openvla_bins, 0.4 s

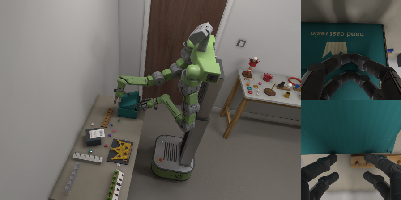R -291 11 1907, -27 68 69, -13 68 -72, 44, tips 18 -30 147, 18 30 147, -18 30 146, -18 -30 147. L -95 56 1914, -87 26 41, -14 68 -72, 0, tips 19 7 146, 18 -6 146, -18 -6 147, -18 6 147. Base. Camera 2294, 9 -72 -69

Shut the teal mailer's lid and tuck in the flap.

169 111 126 128 126 130 88 128 127 128 128 128 128 128 128 128 128 128 128 128 128 128 128 128 128 0 128 128 128 128 128 128 128 127 128 128 129 128 128 128 128
